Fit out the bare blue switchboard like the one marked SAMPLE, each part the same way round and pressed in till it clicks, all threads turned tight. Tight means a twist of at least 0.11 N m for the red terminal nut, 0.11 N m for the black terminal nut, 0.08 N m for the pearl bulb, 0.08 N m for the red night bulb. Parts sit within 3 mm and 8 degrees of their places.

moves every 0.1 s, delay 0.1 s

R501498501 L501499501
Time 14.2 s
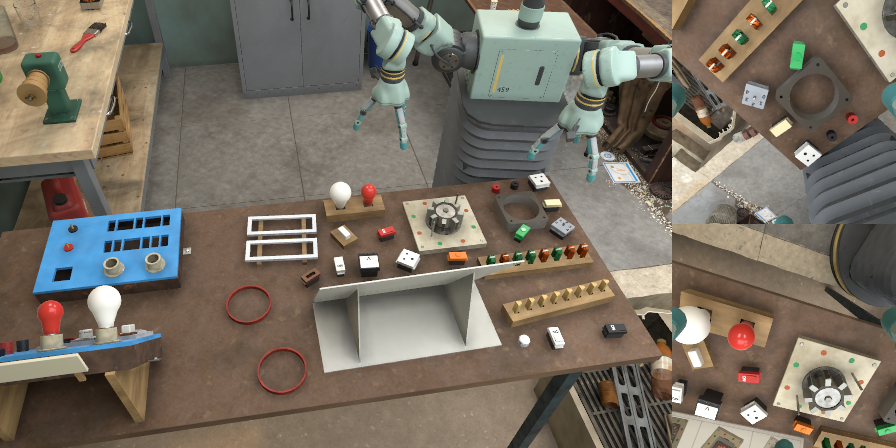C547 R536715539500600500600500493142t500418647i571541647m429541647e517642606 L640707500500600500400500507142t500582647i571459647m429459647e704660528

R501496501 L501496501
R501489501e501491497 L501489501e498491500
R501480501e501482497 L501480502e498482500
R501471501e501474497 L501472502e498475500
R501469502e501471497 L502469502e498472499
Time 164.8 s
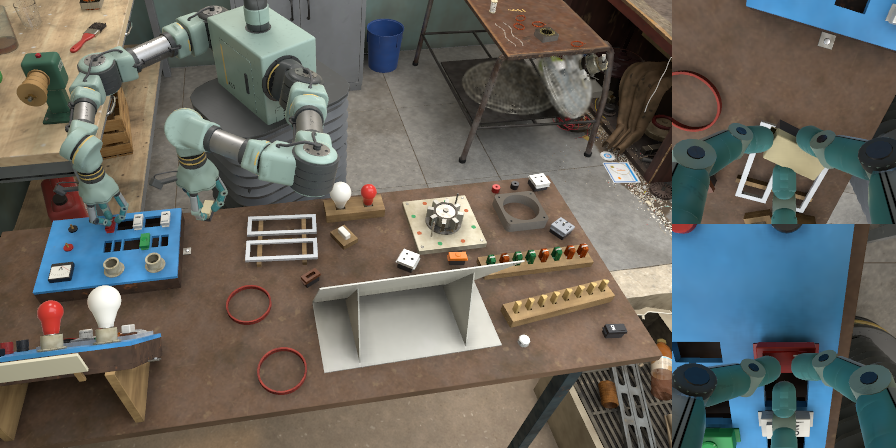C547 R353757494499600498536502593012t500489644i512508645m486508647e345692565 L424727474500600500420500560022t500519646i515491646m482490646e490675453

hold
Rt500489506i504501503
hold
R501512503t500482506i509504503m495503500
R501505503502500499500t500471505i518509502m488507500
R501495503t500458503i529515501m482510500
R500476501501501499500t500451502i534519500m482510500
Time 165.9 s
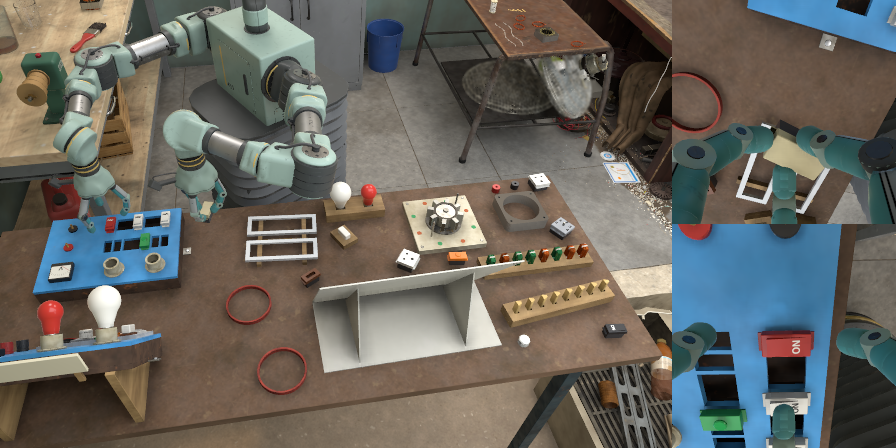C547 R353746494500600500538500593080t500445646i542524647m465520647e346682565 L424727473500600500420500560022t500519646i515491646m482490646e490675453

R499429506t500510500e508459500 L498499502
R496432516501502500500 L485503501500499500500
R493439530 L469508500500497500500
R489453550501502499500 L451513501500495500500
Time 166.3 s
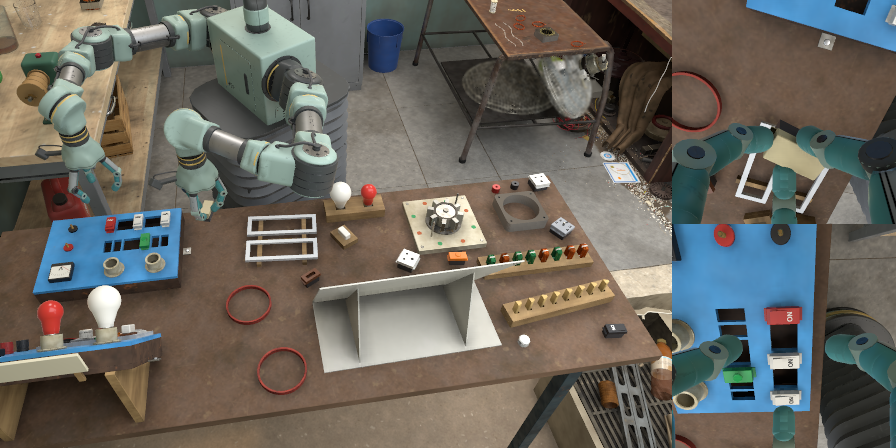C547 R352724496500600500540500592066t500459647i536521647m465520647e346669568 L422727473500600500419500559022t500519646i515491646m482490646e487675452

R485468567 L437516501500493500500
R482483579 L428518502500493500500
R482491585500502500500 L425519501500492500500t499491496i495503497
R483496586 L424520501500492500500t499490496i493504497m511510494
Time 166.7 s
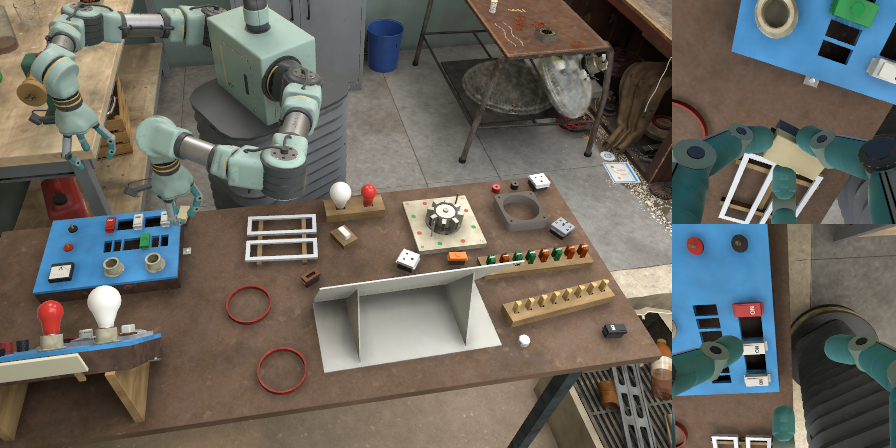C547 R347714516500600500541500591066t500459647i536520647m465520647e334663588 L403733473500600501416500554022t500519646i515491646m482490646e467677453

R483497587501502500500 L424520500500492501500t499489495i492505496m512511493
R483498587e476506579 L424521500500492501500t499489495i492505496
R483498587501502499500 L425521500500492501500t499488495m513511493
R482499587501502499500 L426521500499492501500t499489495
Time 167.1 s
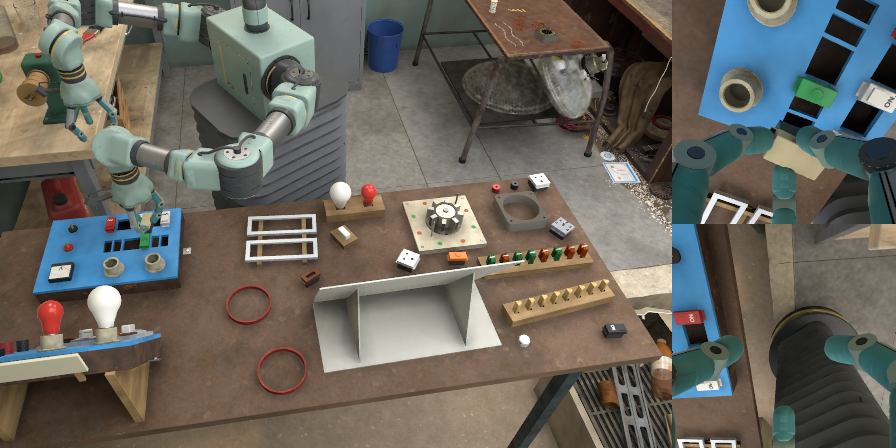C547 R342714542500600500543500591066t500459647i536520647m465520647e326664613 L379739473501600502411500546021t500519646i515491646m482490646e445681458

R482498587 L430522501499492501500t499489495
R483499586501502500500 L443525501499493501500
R484501583 L458529501500494501500
R487511573501502500500 L475526500
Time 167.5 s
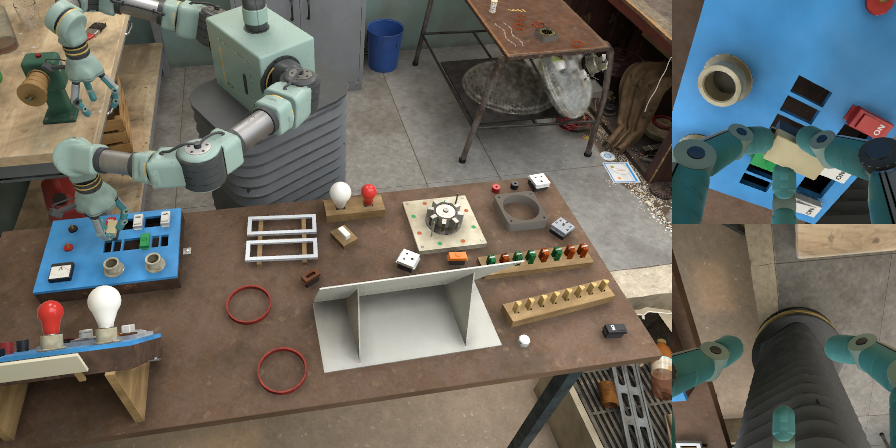C547 R336714569500600500544500590066t500459647i536520647m465520647e325666640 L358747473501600501408500539021t500519646i515492646m483490646e427686468

R490522560 L489522499
R494531540 Lt499491496i495504497m510510494
R498533522501501499500 Lt499492496i497502498m508509495
R500525509 L501502499
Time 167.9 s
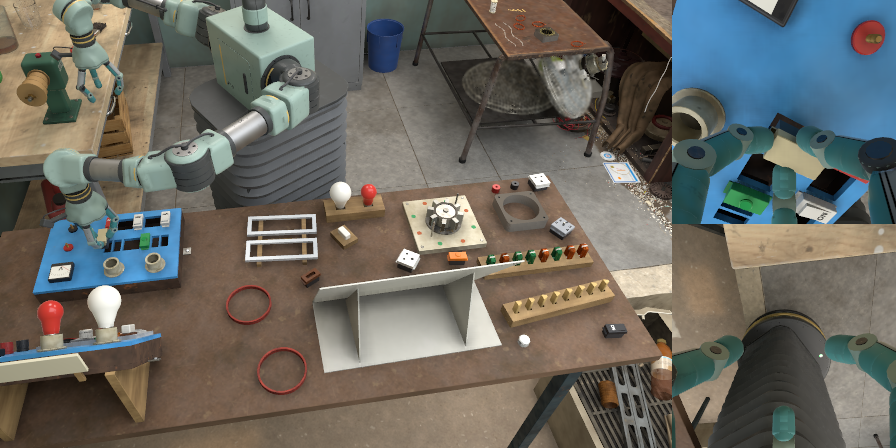C547 R333720587501600501546499589066t500459647i536520647m465520647e328673656 L354753473500600502407500536021t500519646i515492646m483490646e424689470

R501514503501501500500 Lt499491496
hold
hold
hold
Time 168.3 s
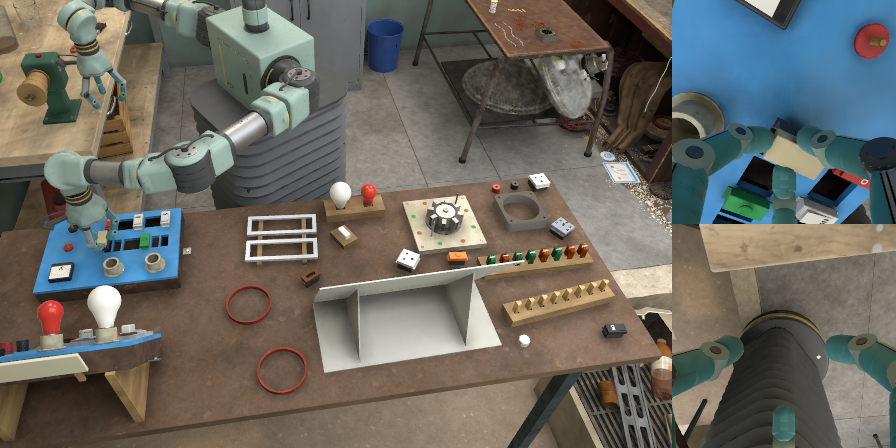C547 R332725588501600501547498588066t500459647i536520647m465520647e327675657 L353754473500600502407499536022t500519646i515491646m482490646e424690470

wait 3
R502499499
R502499497 L502499499
hold
hold
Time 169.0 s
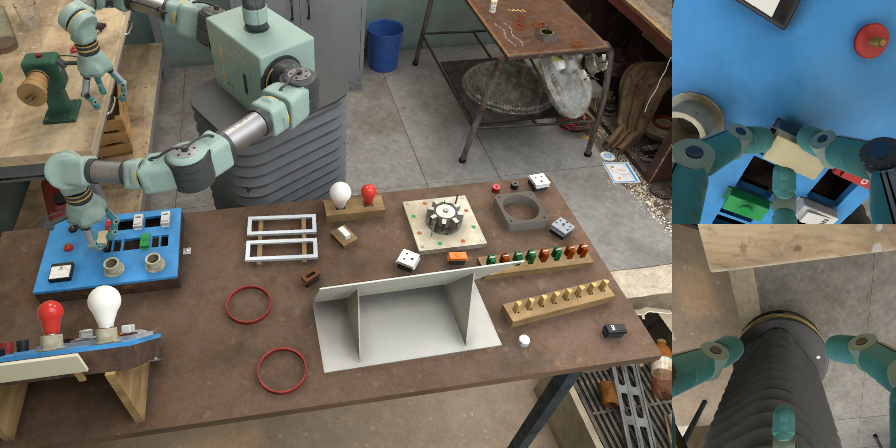C547 R333726588501600502547498588066t500459647i536520647m465520647e327675656 L353754473500600501407499536022t500519646i515491646m482490646e424690470

hold
hold
L503499501
L504500501501501500500
L504502501
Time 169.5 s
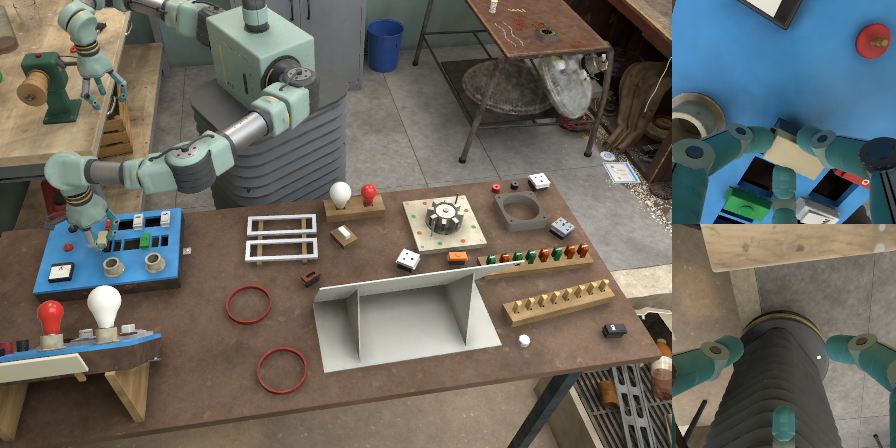C547 R333726587501600502547498588066t500459647i536520647m465520647e327675656 L354754473500600502407499537022t500519646i515491646m482490646e425690469

L503503501
L502504501
L502504500
L502504500
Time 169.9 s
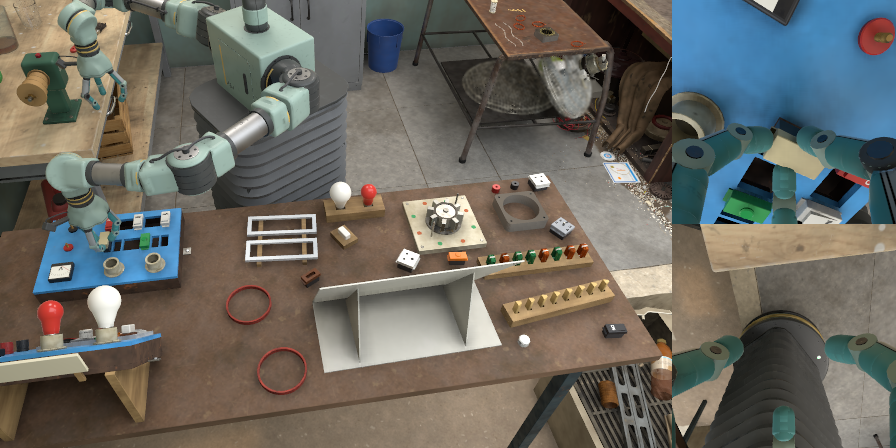C547 R333726587501600502547498588066t500459647i536520647m465520647e327675656 L354756473500600502407499537022t500519646i515491646m482490646e425691469

L502503500
L502502500
hold
hold
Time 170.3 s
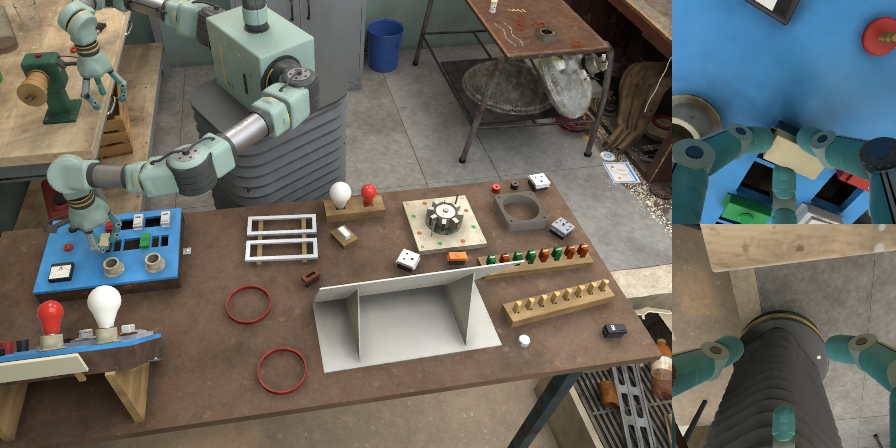C547 R333726587501600502547498588066t500459647i536520647m465520647e327675656 L354757473500600502407499537022t500519646i515491646m482490646e425691469

hold
L501502500
L501505500
L501508500
L502509500t499491496i496503499m510510494
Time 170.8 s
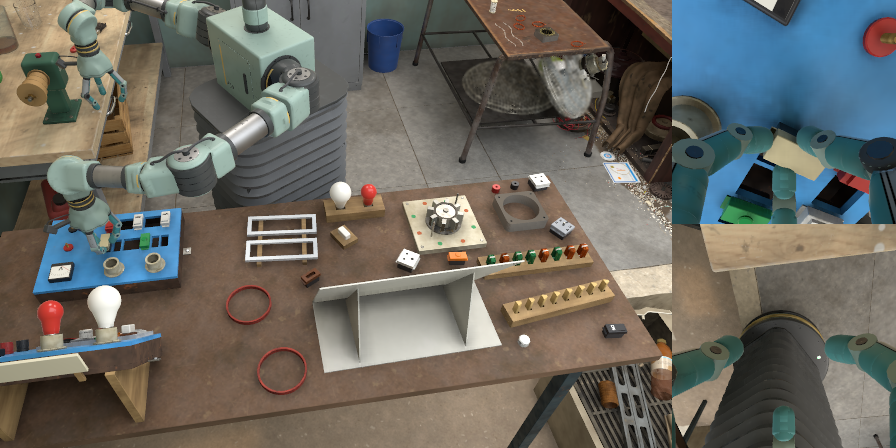C547 R333726587501600502547498588066t500459647i536520647m465520647e327675656 L354758473500600502407499537022t500519646i515491646m483490646e425692469

L502508501t499490496i495504498m511510494
Lt499489495i493505497m512511493
Lt499489495i492505496m512512493
Lt499489495
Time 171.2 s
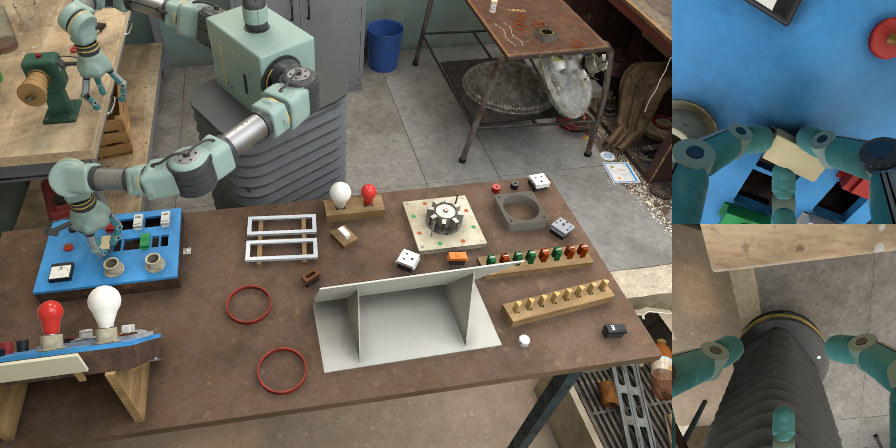C547 R333726587501600502547498588066t500459647i536520647m465520647e327675656 L354759473500600502407499537021t500519646i515492646m483490646e425693469

Lm511511493
Lt499489496
Lt499492497i494504498m509509496
L502501501t500497499i498501499m503503499
L502500501t500501500i501500500m499500500
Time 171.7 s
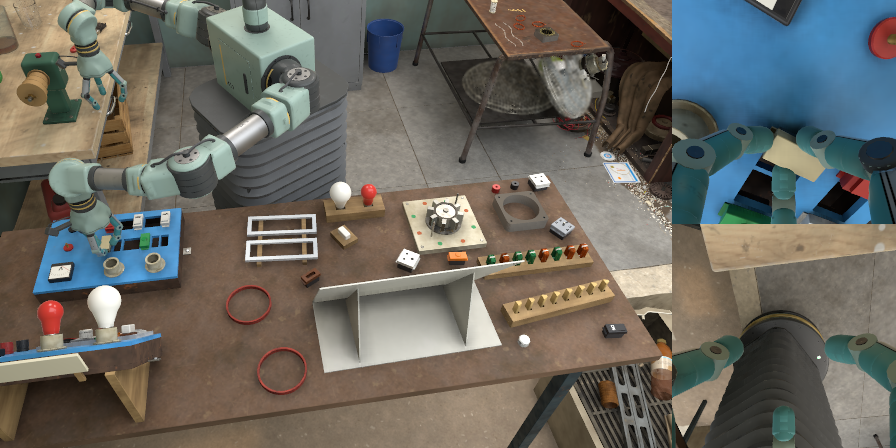C547 R333726587501600502547498588066t500459647i536520647m465520647e327675656 L354759473500600502407499537022t500519646i515492646m483490646e425693469

L502499501t500502500i502499500m498499500
Lt500503500i503498500m497499500
Lt500504500i503498500m497499500
L502498500i503498500m497499500
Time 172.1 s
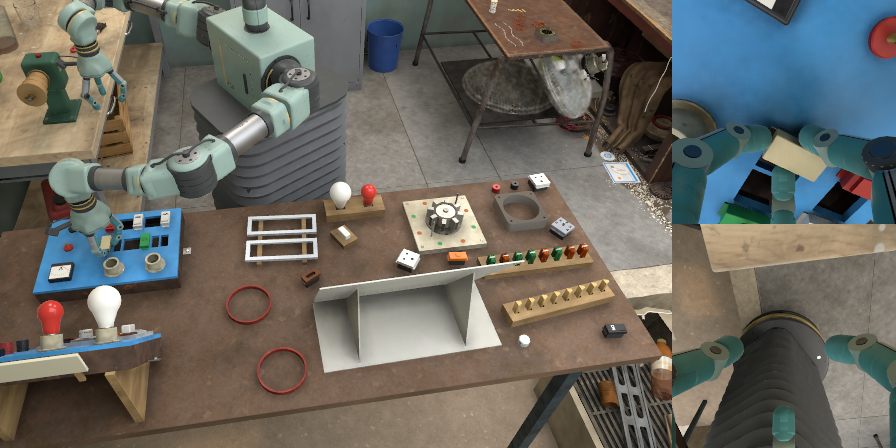C547 R333726587501600502547498588066t500459647i536520647m465520647e327675656 L354759473500600502407499537027t500522646i518490646m480488646e425693469

L502495500i504498500m499499500
L501491500499500500500t500501500i503498500m499499500
L501487502t500501500
L501485505498500500500
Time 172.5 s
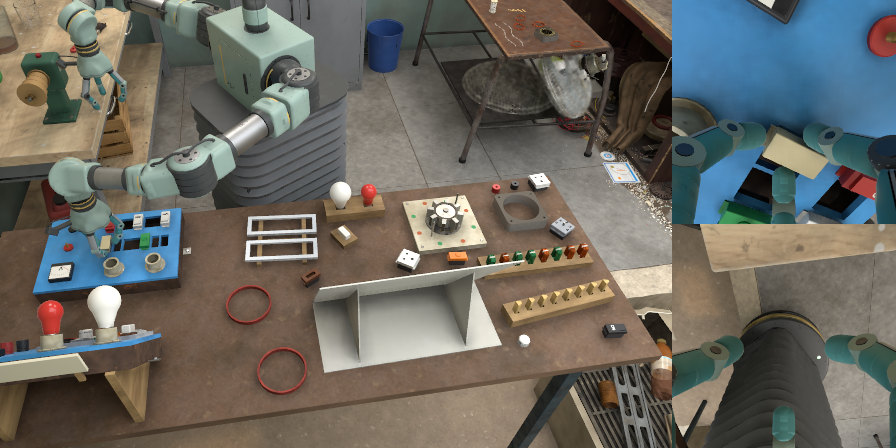C547 R333726587501600502547498588066t500459647i536520647m465520647e327675656 L354758473500600502407499537033t500525646i521488646m479487646e425692469

L501488508t500501500m499500500
L501492510
L501496508499500500500
hold
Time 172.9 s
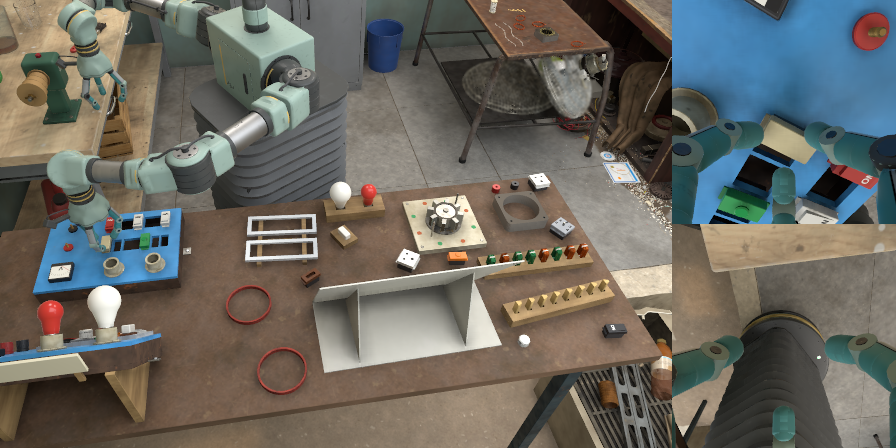C547 R333726587501600502547498588066t500459647i536520647m465520647e327675656 L354755476500600500407500537035t500526646i522487646m478487646e424690470

hold
hold
hold
L503498500500508500500t500492500i493504500m506503500
L504498500500517500500t500499500i498501500m502501500
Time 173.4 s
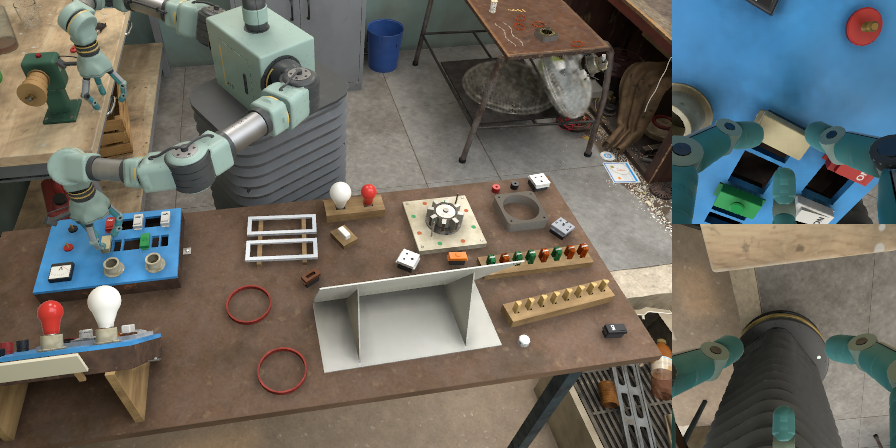C547 R333726587501600502547498588066t500459647i536520647m465520647e327675656 L354755476500600500407500537035t500526646i522487646m478487646e424690470

L505498500500527500500t500495499i493504498m507504498
L506498500500534500500t500496500i496502500m504502500
L506498500500535500500t500496501m503502501
L506499501500531501500t500497501i498501501m502501501
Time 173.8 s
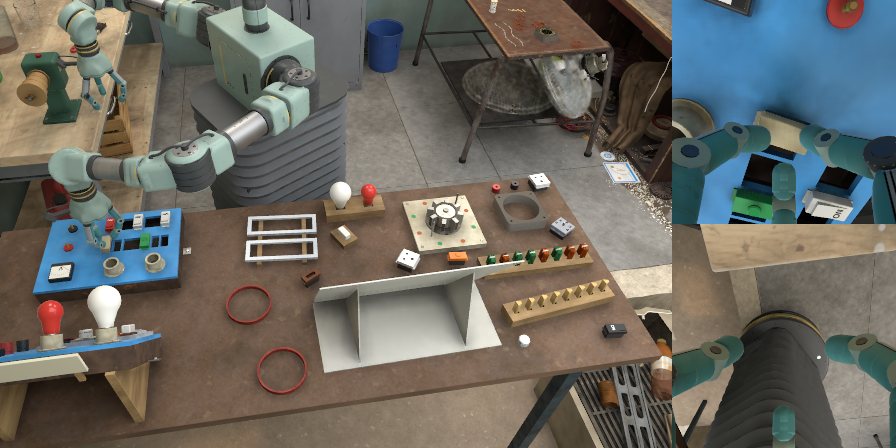C547 R333726587501600502547498588066t500459647i536520647m465520647e327675656 L355754476500600500421500561021t500519646i516491646m484491646e425688469

L504503501500521501500t500499500i499501500
L503506501501512500500t500494498i493504497m507504497
L502510500t500497499i498501499m502501499
L502511500t500494498i494504497m506504497
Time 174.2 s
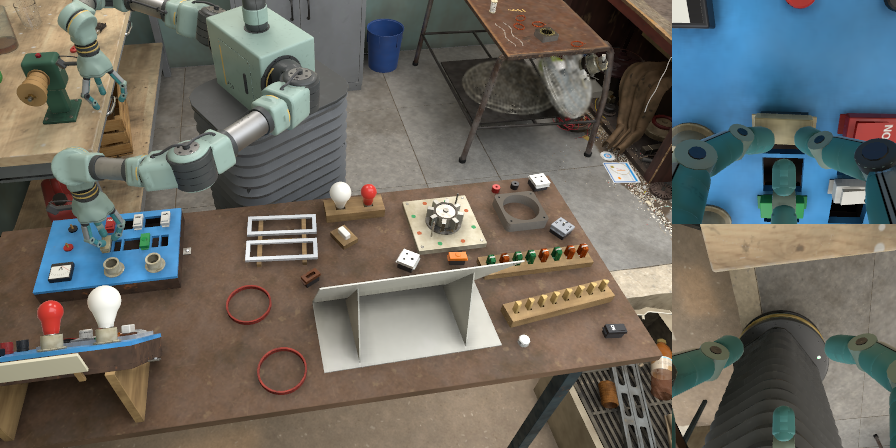C547 R333726587501600502547498588066t500459647i536520647m465520647e327675656 L356756476500600500437500578013t500515646i512493645m487493645e426688469

L502512500500500500500t500502501i503498502m498499502
L502514499t500502501i502499501m498499501e498514502
L503515498t500498500i498501500m503501499
L503516498t500494498i493504497m509505495
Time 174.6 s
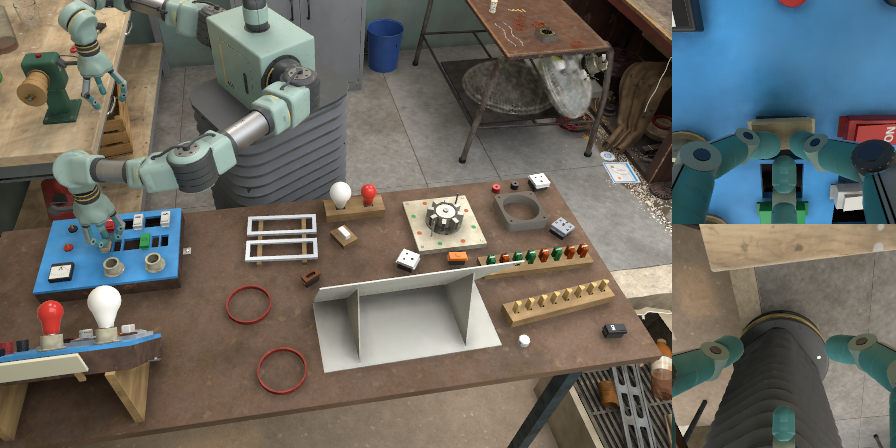C547 R333726588501600501547498588066t500459647i536520647m465520647e327675656 L355757477499600500438500579010t500513645i510494644m487493646e426690469

L503513499i492505496m510506494
L504512498i495504497m506503497
Lt500508504i508496504m493496504
L505511496t500510505
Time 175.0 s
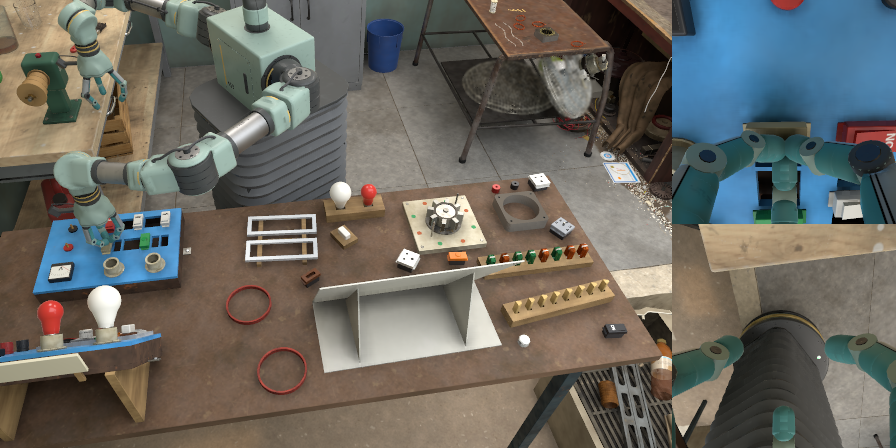C547 R333726588501600501547498588066t500459647i536520647m465520647e327675656 L355759478499600501438499579000t500509642i506497643m493497642e426691469

Lt500511506i508495504m493495504
Lt500511506i508494504m492494504
L504510498t500517506i513491504m493495501
L503503498t500528505i522486504m488493500
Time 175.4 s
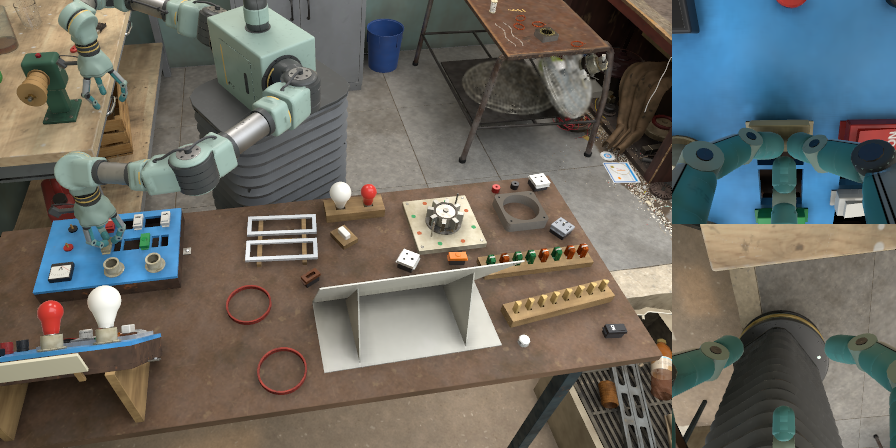C547 R333725588501600501547498589066t500459647i536520647m465520647e327675656 L355758477499600501438499578010t500512644i509495644m486492646e426691469

L505493498499501498500t500531505i524485504
L516479500t500531504i523485503m493496500
L531467500499502499500t500522502i517489501
L551458499500502500500t500496499i502498500
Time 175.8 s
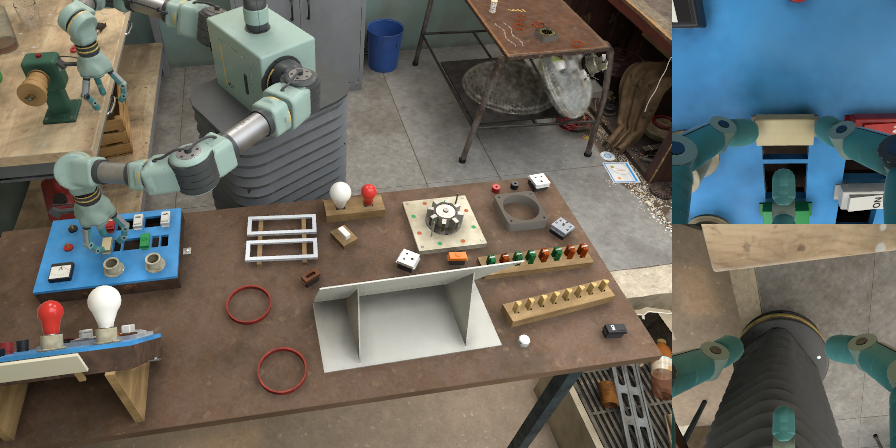C547 R332726587501600502547498588066t500459647i536520647m465520647e327675656 L357756476500600500439500579056t500542648i532481647m476486646e429688467

L569458499500503500500t500486499i493505500
L580462498t500485499i490507500
L584464498500503499500i492505500
L585466497
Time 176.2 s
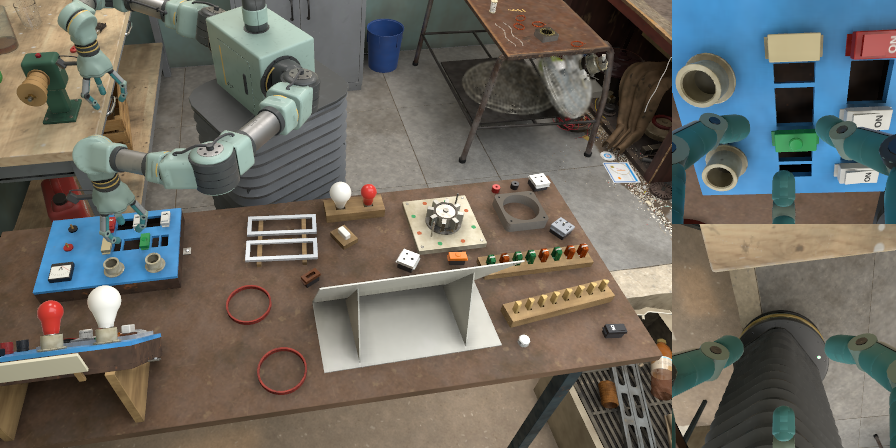C547 R333725587501600502547498588066t500459647i536520647m465520647e327675656 L377744475500600499441500581045t500531647i528484647m475485646e449680457

L586466498500503498500
L587466498
L585467498500503499500
L577470499
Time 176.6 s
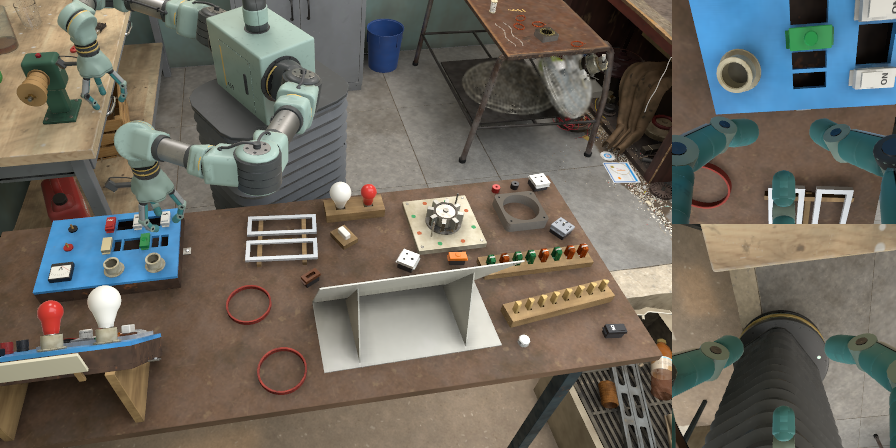C547 R333726587501600502547498588066t500459647i536520647m465520647e327675656 L403733474500600499443501582042t500530647i525485647m475485646e473674453

L565475499501502499500
L544483500
hold
hold
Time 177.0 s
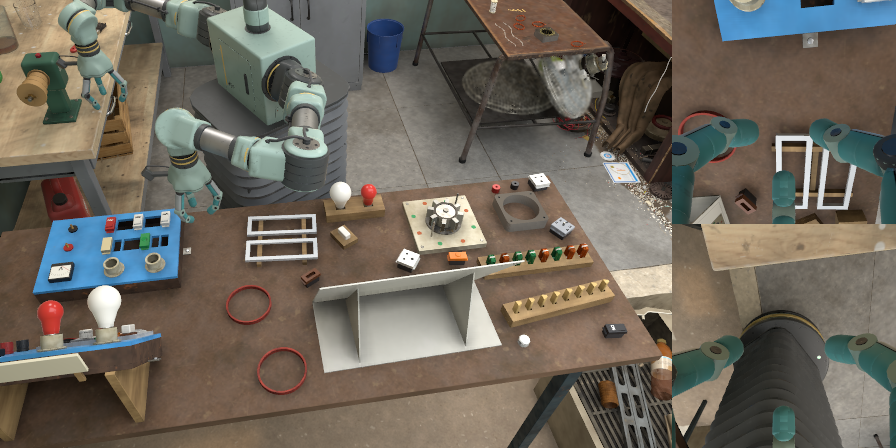C547 R333725587501600502547498588066t500459647i536520647m465520647e327675656 L422726474500600499445501583042t500530647i525485647m475485646e489672453

hold
hold
hold
hold
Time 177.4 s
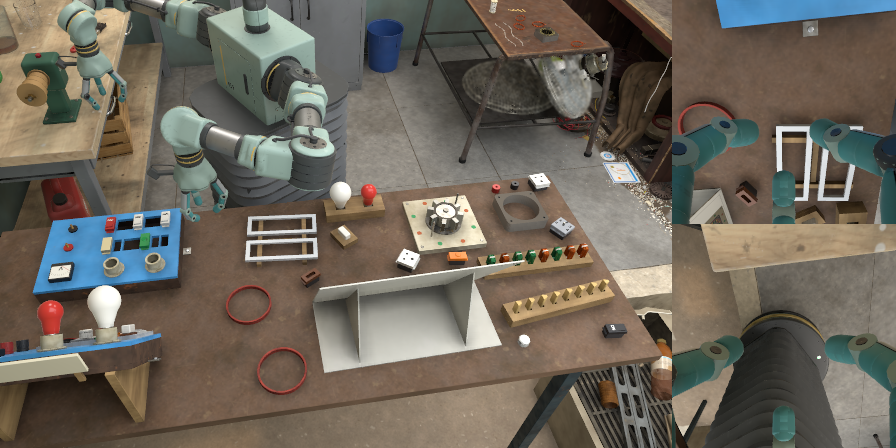C547 R333726587501600502547498588066t500459647i536520647m465520647e327675656 L423726474501600500445501584042t500530647i525485647m475485646e490672453

B497502500
B492504500
B486508500
L504498501 B480511500
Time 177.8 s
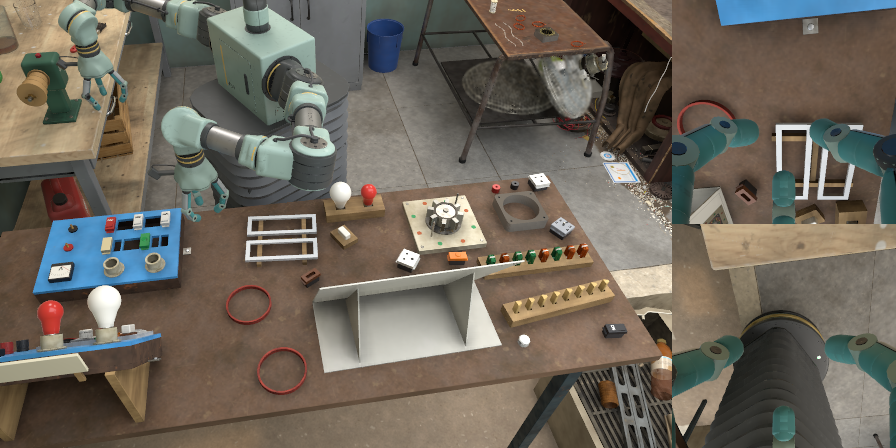C547 R334726588501600502547498588066t500459647i536520647m465520647e331675657 L425726474502600500445501584042t500530647i525485647m475485646e493672454

B474514500
B468517500
B463520500
B459523499
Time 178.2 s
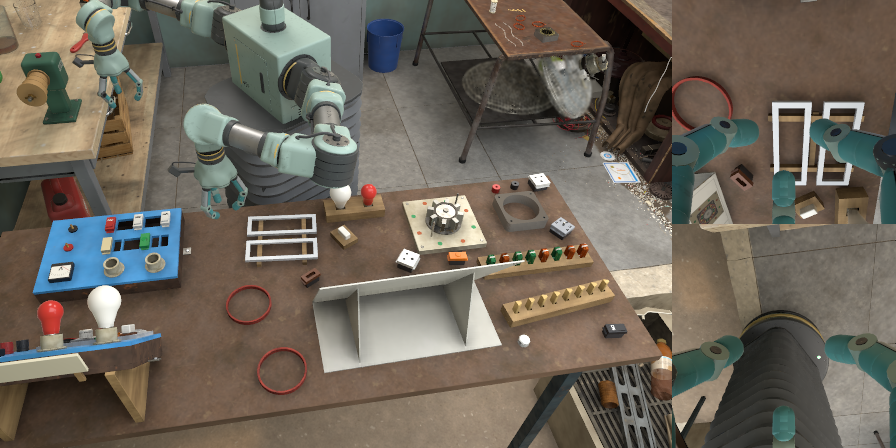C547 R348726590501600502547498588066t500459647i536520647m465520647e345675659 L438726477501600500445501584042t500530647i525485647m475485646e508672456

B454525500
B450527500
B446529500
B443532499
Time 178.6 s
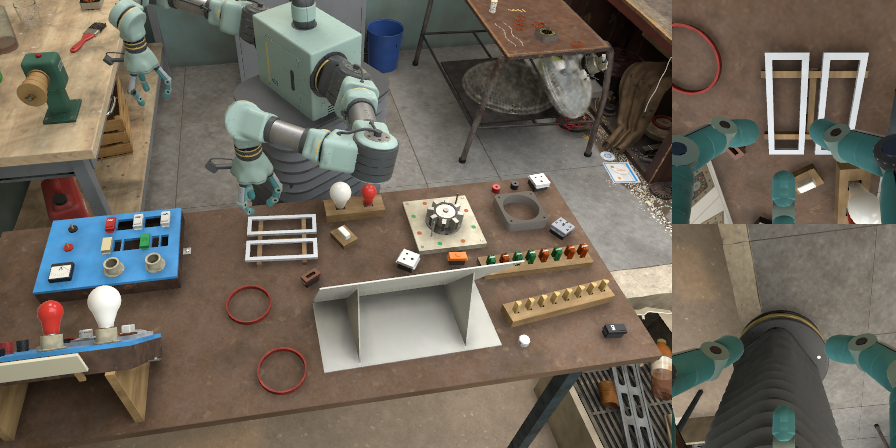C547 R370726594501600502547498588066t500459647i536520647m465520647e368675663 L461726480501600500445501584042t500530647i525485647m475485646e531672460

B440533500
R502498500 L502499500 B438534500
B436535500
B435536500
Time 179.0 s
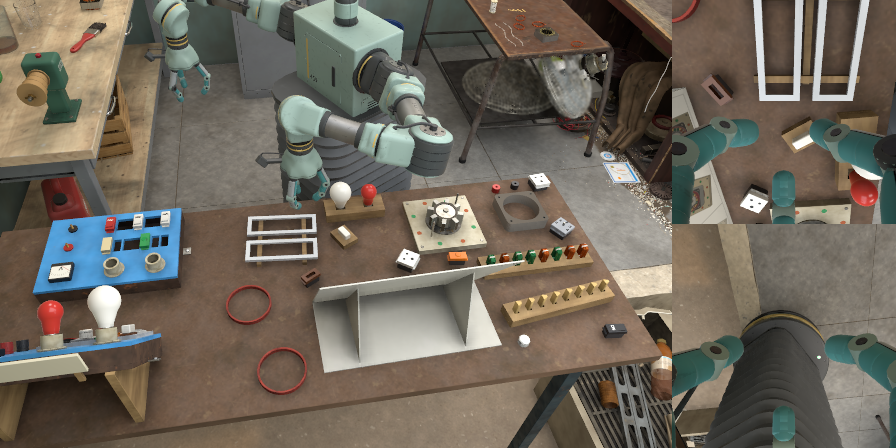C547 R399726599501600502547498588066t500459647i536520647m465520647e398675668 L490726485501600500445501584042t500530647i525485647m475485646e560672465

B434536500
B434536500
B434536499
B435535499
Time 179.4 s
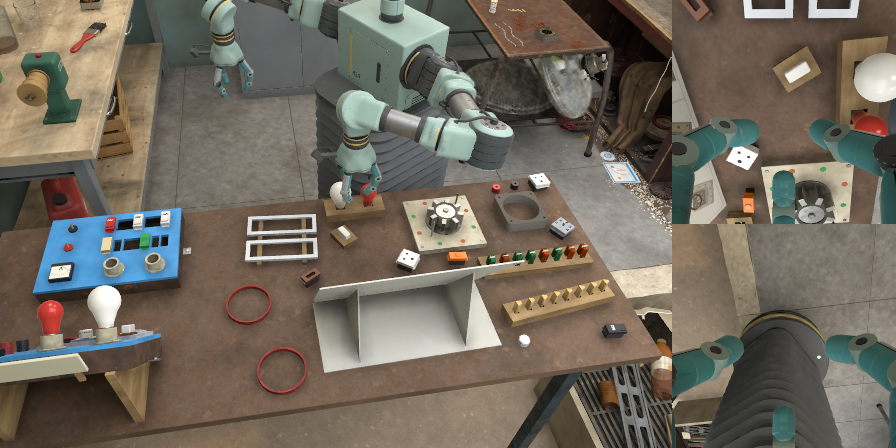C547 R431725604501600502547498588066t500459647i536520647m465520647e429675674 L521726490501600500445501584042t500530647i525485647m475485646e591672471

B437534500
B439533500
B442532500
B445530500
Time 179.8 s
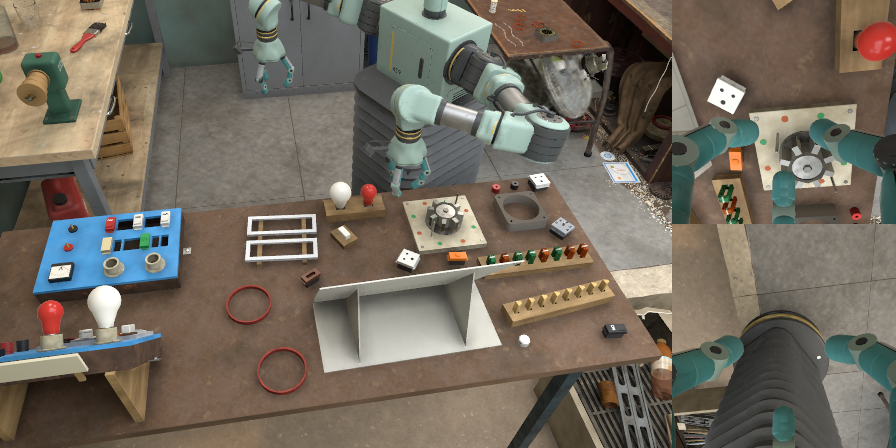C547 R460726610501600502547498588066t500459647i536520647m465520647e458675679 L550726496501600500445501584042t500530647i525485647m475485646e620672476

B448528500
B452526500
B457524500
B462521500
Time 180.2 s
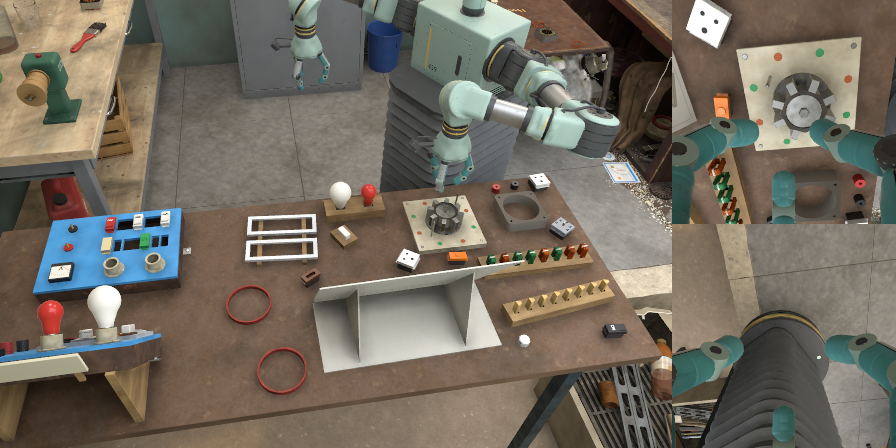C547 R485725613500600502547498588066t500459647i536520647m465520647e481675682 L575726499501600500445501584042t500530647i525485647m475485646e643672479

B467518499
B472515500
B477512500
B483509500
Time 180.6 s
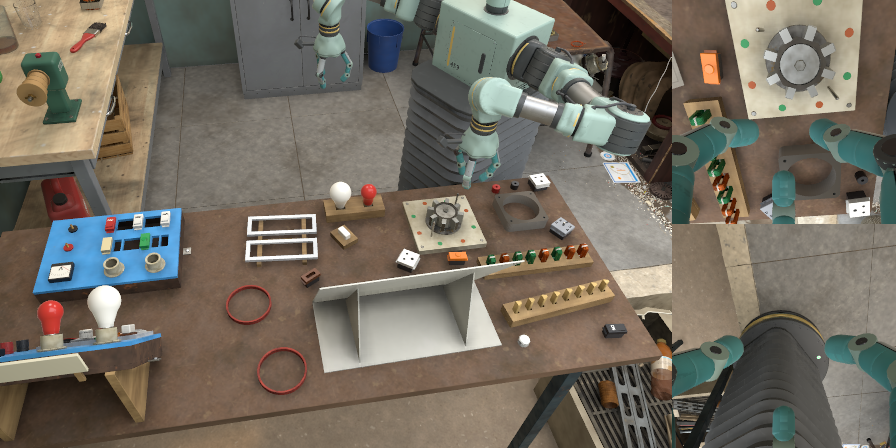C547 R500725617501600501547499588066t500459647i536520647m465520647e495675685 L590725503501600499445501584042t500530647i525485647m475485646e657672482

B490506500
hold
hold
hold
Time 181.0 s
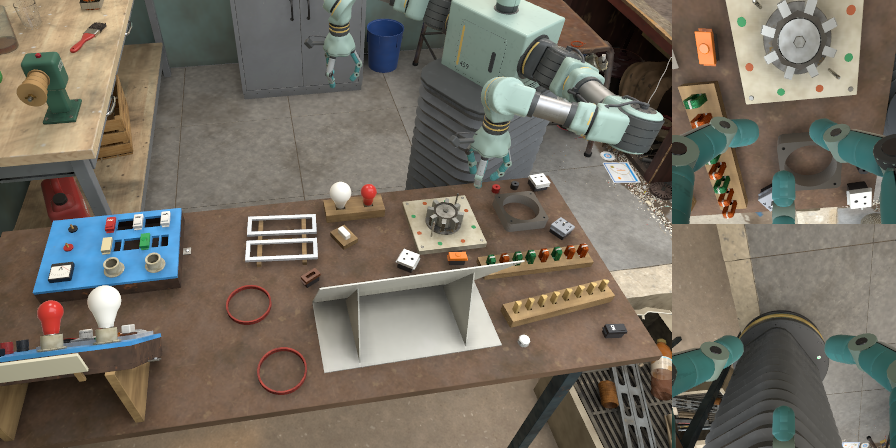C547 R504725616501600502547498588066t500459647i536520647m465520647e498675685 L594726502501600500445501584042t500530647i525485647m475485646e660672482

hold
hold
hold
hold
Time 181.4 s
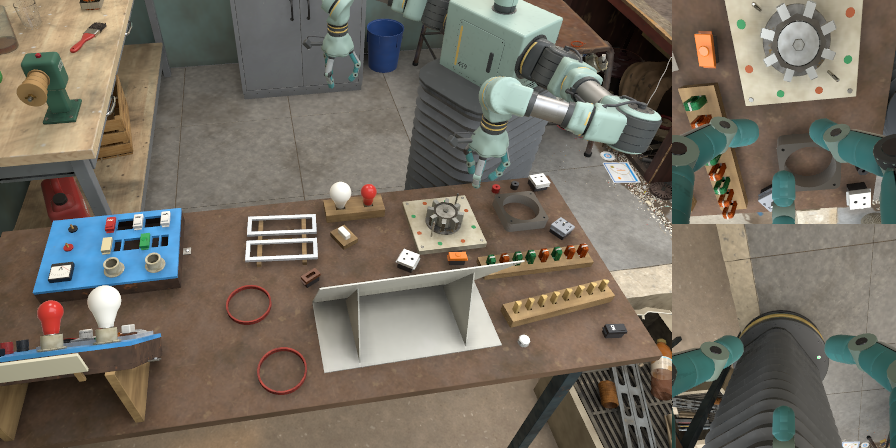C547 R504725617501600502547498588066t500459647i536520647m465520647e498675686 L594726503501600500445501584042t500530647i525485647m475485646e660672482

hold
hold
hold
hold
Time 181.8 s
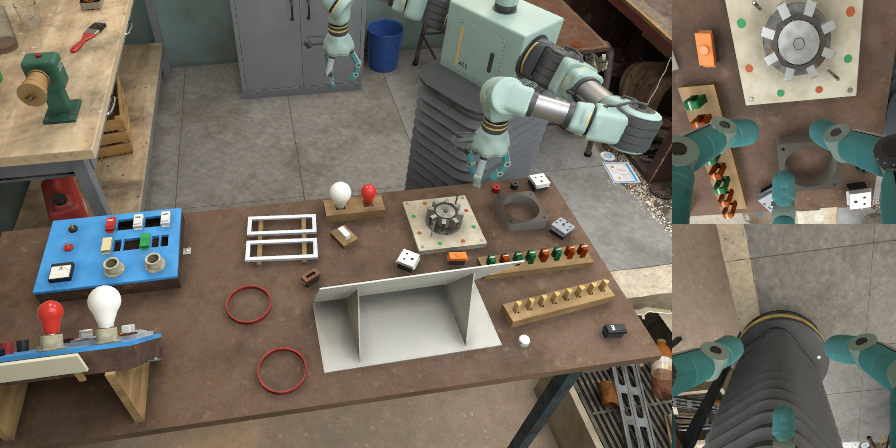C547 R504726617501600502547498588066t500459647i536520647m465520647e498675686 L594726503501600500445501584042t500530647i525485647m475485646e660672482

L511502490500496500500
L521506477500491500500
L534511461500486500500
L543514450500482501500
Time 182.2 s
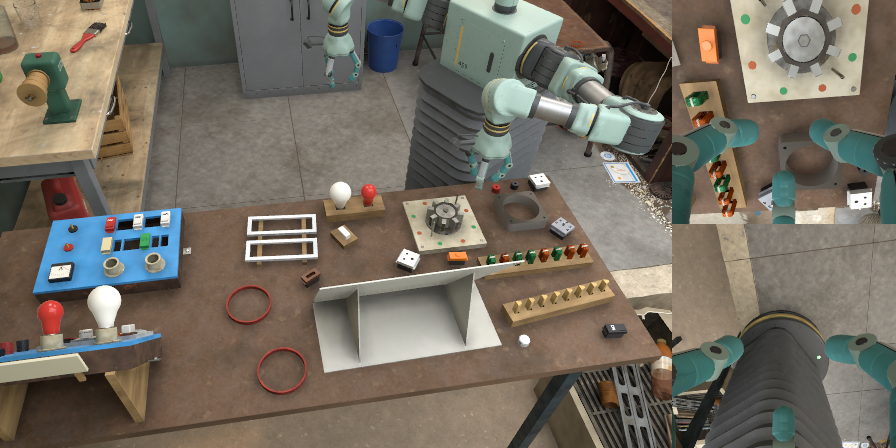C547 R504726617501600502547498588066t500459647i536520647m465520647e498675686 L597727499501600500441501581042t500530647i525485647m475485646e666674483

L549516444500479501500
L552517442499478500500
L552518441499478500500
L552518441499478500500
